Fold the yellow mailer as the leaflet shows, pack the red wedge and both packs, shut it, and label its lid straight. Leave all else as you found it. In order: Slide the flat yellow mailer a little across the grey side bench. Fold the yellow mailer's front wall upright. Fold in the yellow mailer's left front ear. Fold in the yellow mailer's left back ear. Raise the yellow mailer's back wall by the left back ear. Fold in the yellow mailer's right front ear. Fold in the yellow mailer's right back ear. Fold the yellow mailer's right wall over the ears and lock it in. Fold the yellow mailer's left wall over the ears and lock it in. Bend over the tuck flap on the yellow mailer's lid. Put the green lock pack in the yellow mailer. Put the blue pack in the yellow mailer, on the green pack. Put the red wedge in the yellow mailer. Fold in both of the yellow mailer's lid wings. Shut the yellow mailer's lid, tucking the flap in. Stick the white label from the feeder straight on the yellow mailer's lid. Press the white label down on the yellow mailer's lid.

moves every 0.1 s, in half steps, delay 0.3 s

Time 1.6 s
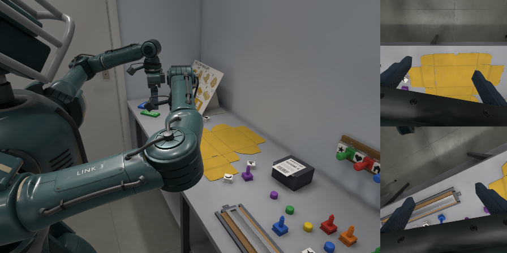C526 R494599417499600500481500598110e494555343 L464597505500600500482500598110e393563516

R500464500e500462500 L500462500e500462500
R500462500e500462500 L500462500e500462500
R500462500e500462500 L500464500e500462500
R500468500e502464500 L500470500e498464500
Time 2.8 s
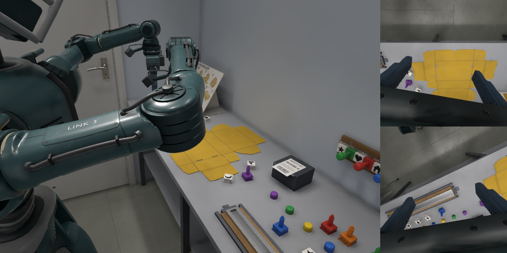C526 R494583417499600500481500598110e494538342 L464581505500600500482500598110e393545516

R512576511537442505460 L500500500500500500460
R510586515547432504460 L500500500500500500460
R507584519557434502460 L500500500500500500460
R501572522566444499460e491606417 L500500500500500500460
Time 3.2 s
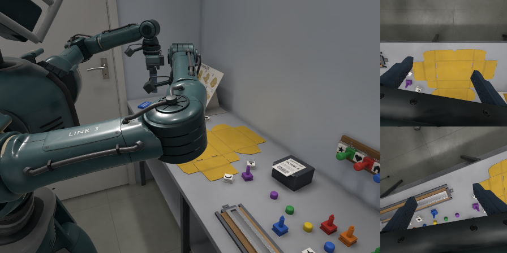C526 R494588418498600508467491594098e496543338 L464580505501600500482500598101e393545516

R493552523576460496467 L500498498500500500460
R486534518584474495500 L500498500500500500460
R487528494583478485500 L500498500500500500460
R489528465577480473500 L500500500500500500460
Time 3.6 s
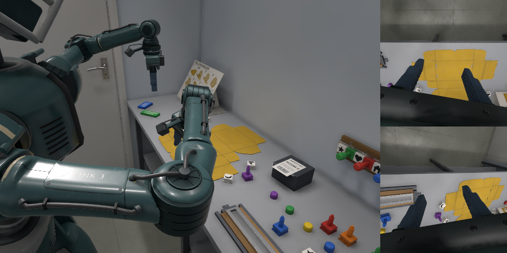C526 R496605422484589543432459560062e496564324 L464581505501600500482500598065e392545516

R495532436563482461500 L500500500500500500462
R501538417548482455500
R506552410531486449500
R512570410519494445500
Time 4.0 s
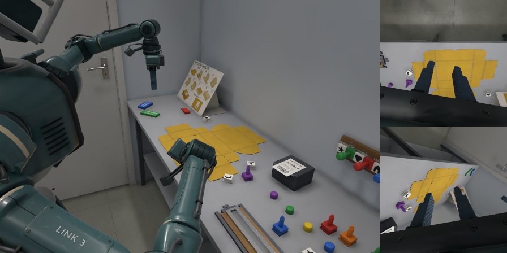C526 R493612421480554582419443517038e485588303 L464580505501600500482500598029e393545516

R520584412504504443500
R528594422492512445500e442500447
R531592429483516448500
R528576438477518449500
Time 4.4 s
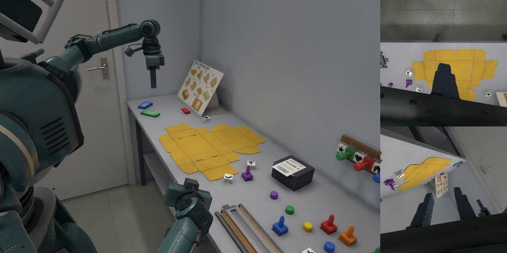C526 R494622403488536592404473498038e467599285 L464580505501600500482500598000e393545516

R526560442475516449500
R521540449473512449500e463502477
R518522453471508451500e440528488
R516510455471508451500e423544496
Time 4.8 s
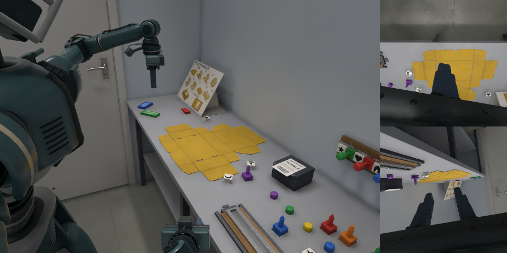C526 R500641387513545588401511509038e457598275 L464580505501600500482500598000e392545516

R517504449466508446500e415544501
R520496441459508435500e411540502
R520488441457506433500e418530503
R517486449462506443500e428524508
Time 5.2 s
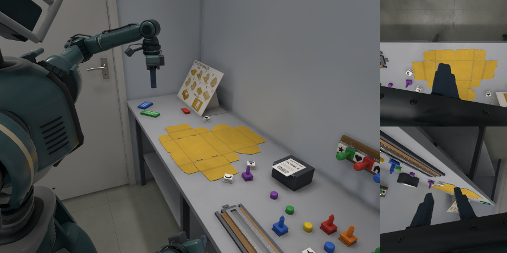C526 R504646377536552577412547509038e446601272 L464580505501600500482500598000e392545516

R512488466474504461500e449516509
R506494483487502480500
hold
hold
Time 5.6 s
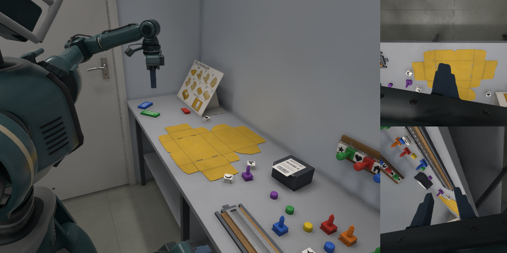C526 R507644366562550560441580495038e430608272 L464580505501600500482500598000e393545516

hold
hold
L500502500502500500500
L503504504504502501500
L507506505506502501500
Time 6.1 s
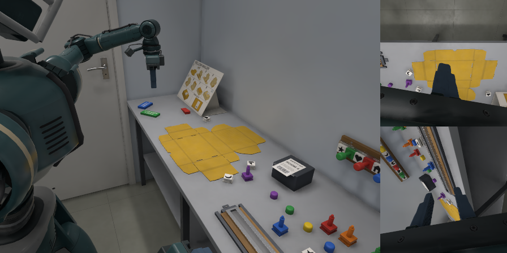C526 R508644363567547557448585490038e426609273 L464580505501600500482500598000e392545516

L509506507508504501500
L511510509512506500500
L514512510514508500500e512498500
L516514512516508502500e516496500
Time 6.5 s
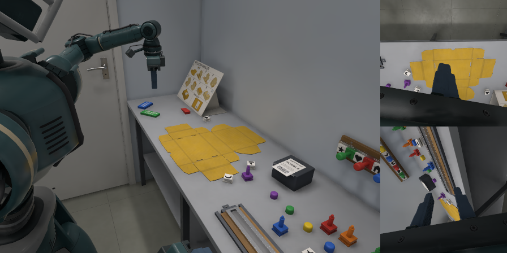C526 R508644363567547557448585490038e426609273 L465581506500600503483497598000e393544516

L520516513518510502500e518494500
L524518513520514501500e522492499
L528520510520516501500e524498501
L530522510522518501500e524500501
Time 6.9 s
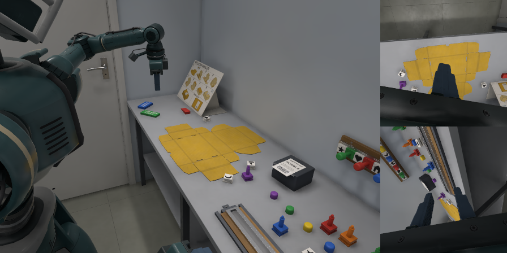C526 R508644364567547557448585490038e426609273 L468584508500599514488486598000e396543516

L533526508522520501500e530496498
L539528505524524501500e532498498
R500500500 L542530498524528501500e538506497
L545532492522530499500e538512497
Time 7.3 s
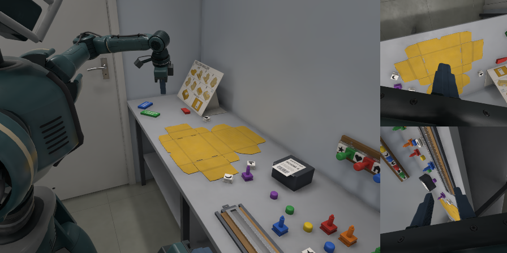C526 R508644363567547557448585490038e426609273 L474588511501596529501471596000e401542516

L550538485522532499500e542516496
L552542479520536499500e540524497
L553548471518538500500e542528494
L551550461518538498500e543534492
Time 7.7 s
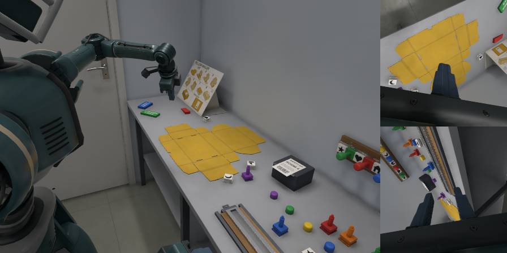C526 R508644363567547557448585490038e426609273 L483595510508590544519456588000e408543515

L552554451516540496500e539538493
Re498500500 L550558441512542496500e537546491
L546560435510542497500e535554487
L538562426507542495500e530558486
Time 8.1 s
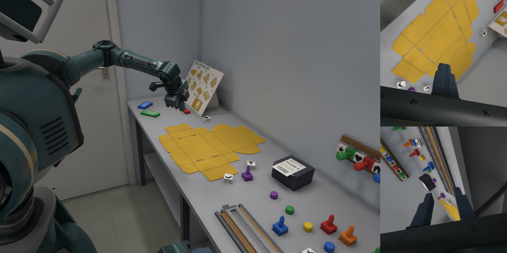C526 R508644364567547557448585490038e426609273 L494605503522583552541444572000e418549514

L533564419505542493500e524562485
L527560414503540492500e518566483
L520560408501538492500e513572480
L512556410499536490500e505570479
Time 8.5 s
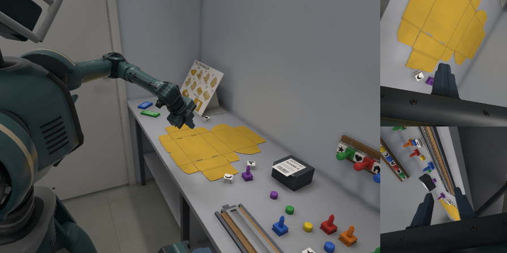C526 R508644363567547557448585490038e426609273 L503617489540579547558439553000e425559511

L506552408497534490500e499572478
L500548411495530491500e491572477
L496542414492528489500e484572474
L491536418492524489500e478570475
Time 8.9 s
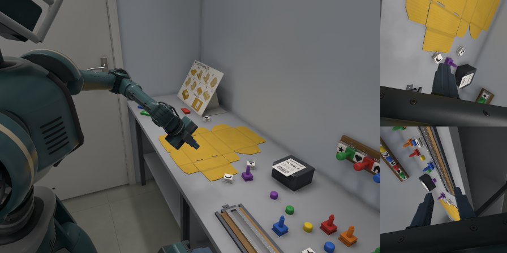C526 R508644363567547557448585490038e426609273 L507629470556575535566434536000e428574507

L486532425494522489500e474568473
L483526434494518489500e468562472
L482520440494514489500e464558473
L481518446494512489500e462554473
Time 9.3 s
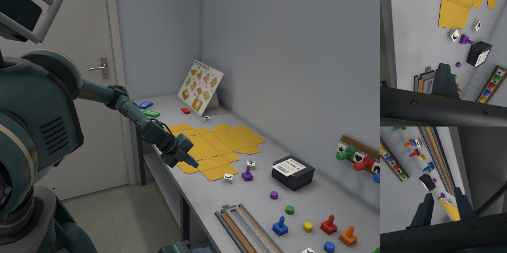C526 R508644364567547557448585490038e426609273 L505638452567572520567431526000e426589502

L482514454494510489500e460548473
L481512462497508490500e458542475
L480508468497506490500e460538475
L481506476497504492500e461532477
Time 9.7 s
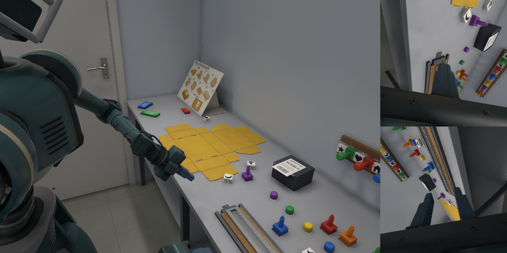C526 R508644363567547557448585490038e426609273 L502642440574567510564426522000e419601496

L483506480497502492500e463528479
L484506484499502494500e467522480
L484504486499502494500e469520482
L487502492e474516483
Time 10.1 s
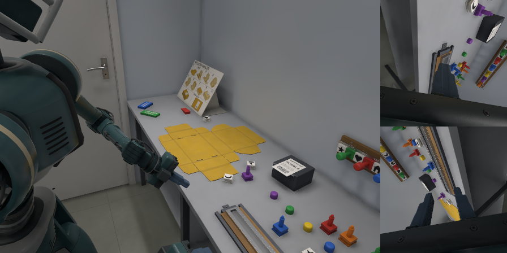C526 R508644364567547557448585490038e426609273 L498643434578562505560423521000e410609491

L489502495499500496500e478512487
L494502497e482508488
L495502497
hold
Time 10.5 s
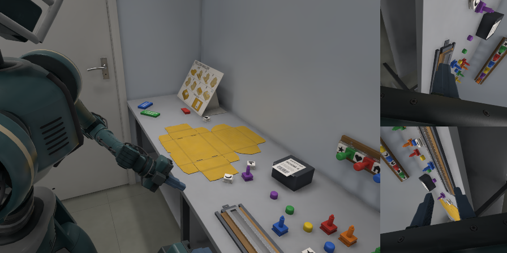C526 R508644363567547557448585490038e426609273 L495644431581559504557421521000e404614487

L498500500
L498500500
hold
hold
hold
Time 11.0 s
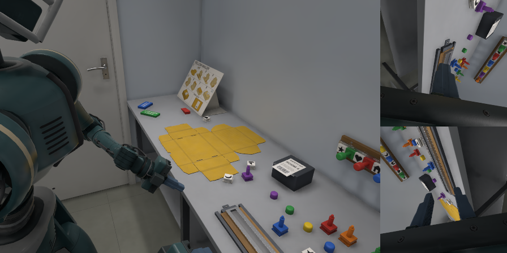C526 R508644363567547557448585490038e426609273 L494644431581558504556420521000e401615486

B500501500
B500504501
B500507502
B500510503
B499513504
B499516505
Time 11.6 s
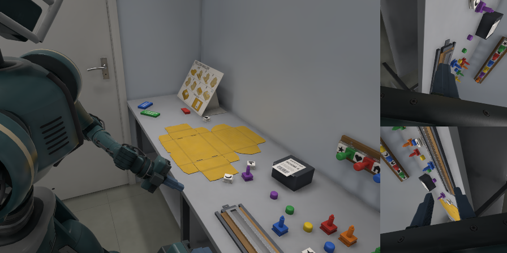C526 R508644364567547557448585490038e426609274 L494644431581558504556420521000e401615486

B499519506
B499522507
B499524507
B499526508
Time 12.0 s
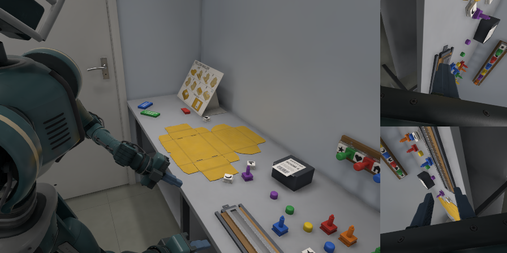C526 R507644370566547558448585490038e426609279 L492644437581558505556420522000e399615491

B499528509
B499530510
B499532510
B499534510
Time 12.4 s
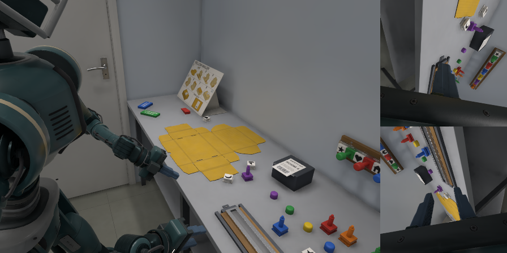C526 R505644382565547559448585489038e426609289 L488644449581558507556420523000e394615501

B498536511
B498538511
B498539512
B499539512
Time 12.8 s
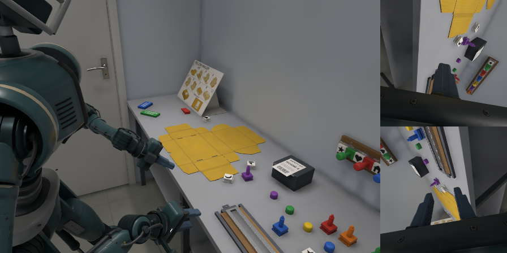C526 R502644398563547561449585487038e426609303 L483644465581558509555420525000e388615514

B499540513
B498541512
B498541512
B498541513
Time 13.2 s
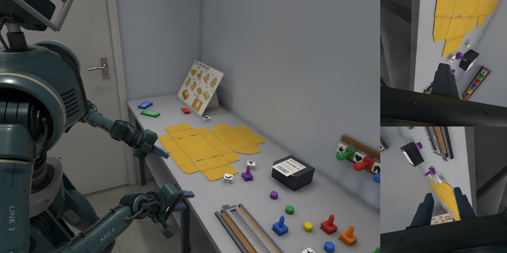C526 R497644418561547563449585485038e424609320 L476644483580558512554420527000e379615529

B498541513
L500500500502498500500 B498541513
L500500500 B498541512
L500500500500500500500 B498540512
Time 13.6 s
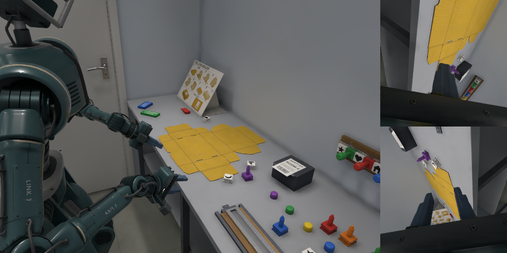C526 R492644438559547566450585484038e423609338 L469644503580558515553420529000e370615545

B499538512
B499537512
B499536511
B498535510
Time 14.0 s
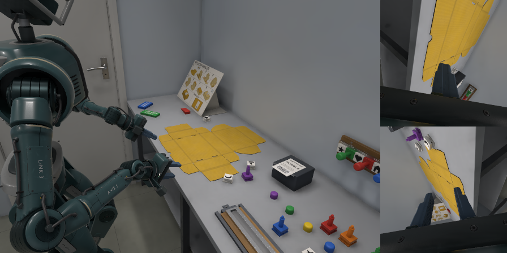C526 R486644458556547568450585482038e420609355 L460644522579558519552420530000e360615560

B498533510
B498531510
B499529509
B499527508
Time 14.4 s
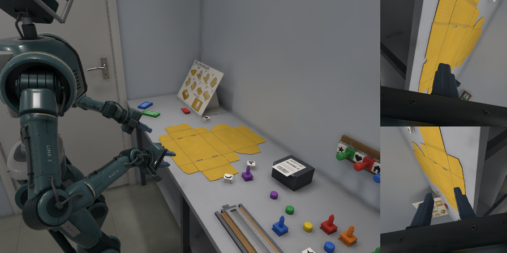C526 R480644476554547569451585480038e417609371 L452644539579558521551420532000e351615574

B499524507
B499521507
B500519506
B500517505
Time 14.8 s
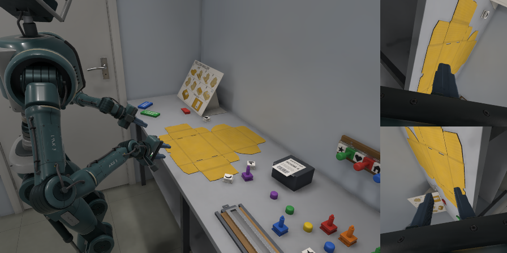C526 R474644490552547571452585479038e415609384 L445644552578558523550420533000e342615585

B500514504
B499511503
B499507502
B500504502
